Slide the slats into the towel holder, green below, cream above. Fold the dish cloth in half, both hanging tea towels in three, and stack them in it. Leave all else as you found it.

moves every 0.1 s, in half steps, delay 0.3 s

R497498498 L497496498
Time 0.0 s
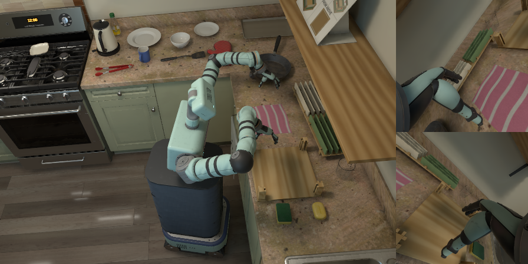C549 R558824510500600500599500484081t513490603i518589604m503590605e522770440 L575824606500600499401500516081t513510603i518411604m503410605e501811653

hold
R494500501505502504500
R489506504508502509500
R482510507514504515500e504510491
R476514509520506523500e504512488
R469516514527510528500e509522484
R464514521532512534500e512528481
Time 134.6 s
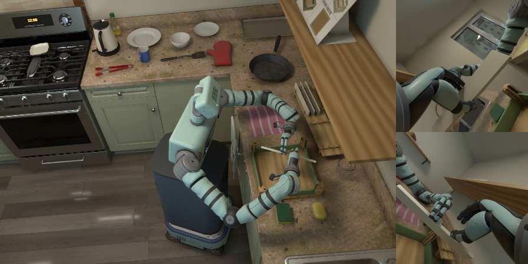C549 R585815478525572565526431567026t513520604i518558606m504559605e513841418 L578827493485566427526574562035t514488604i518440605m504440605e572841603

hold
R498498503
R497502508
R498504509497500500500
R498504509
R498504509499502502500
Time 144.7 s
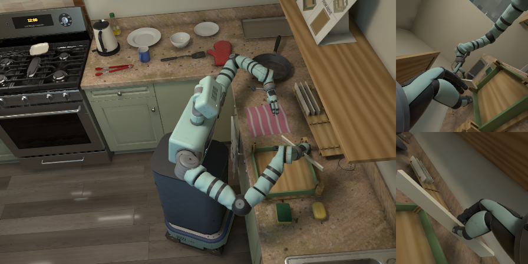C549 R604829491531593520579464550003t513529604i519544606m503546605e522826424 L574819553516587453483549585015t513474604i518447605m504447606e530812652

R513498502497516508500 L492500531509482504500
R513500502497518508500 L489502524509484504500
R515500504496518509500 L490502520509484504500
R515500504496518509500 L491502518508484506500
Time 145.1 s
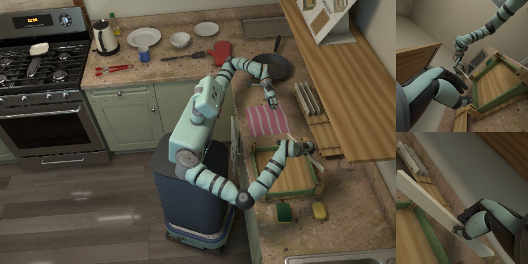C549 R607830492526596513586470541003t513529604i519544606m503546605e526822429 L573819561518590460472544586015t513474604i518447605m504447606e525819655

R514498505497518508500 L490502520508484506500
R512498504498516509500 L490504520508484506500
R513500502498516509500 L491504518508484506500
R515500504498518509500 L490502517508484506500
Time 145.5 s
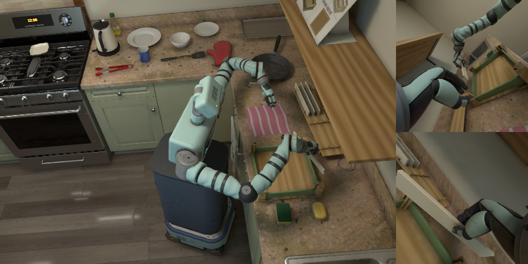C549 R611831493520598506594479528003t513529604i519544606m503546605e529817434 L572821567519593469458536583015t513474604i518447605m504447606e522821657

R516498502498518509500 L490502517508484506500
R513500502498518509500 L491502518508484506500
R512500504498516509500 L491504518508484506500
R513502502500516507500 L492504517505484506500
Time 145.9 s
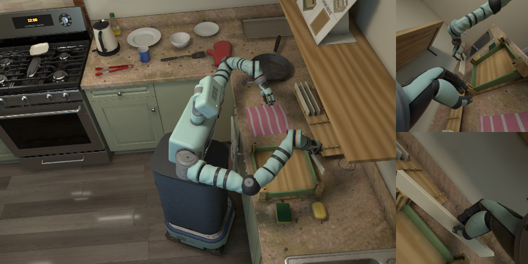C549 R615832494513599503598486516003t513529604i519544606m503546605e532814441 L570822572518596477446529579015t513474604i518447605m504447606e519821658

R512508501498514506500 L491502516505486506500
R509518502499510504500 L492500514506488505500
R504524501500508503500 L493500512505488504500
R500526500 L493500510504490505500
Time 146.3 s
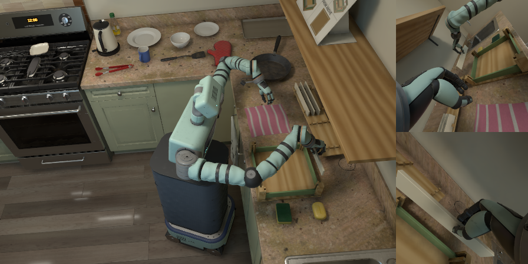C549 R618833495507600501600493503003t513529604i519544606m503546605e535811448 L569824576515597483436523573015t513474604i518447605m504447606e517820658

R497524498 L494500508504492505500
R497518498500500500500 L495498506503492502500
R497514498 L494498505502494501500
R496510499 L495500504502496501500
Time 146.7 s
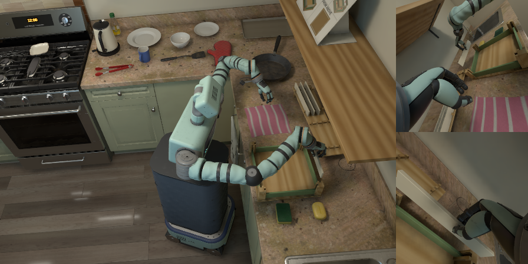C549 R620839495504600501600496499003t513529604i519544606m503546605e536812451 L568825580513598488429518568015t513474604i518447605m504447606e516820659

R496506499 L496498502
L497496500502498501500
hold
L496498499500500500500
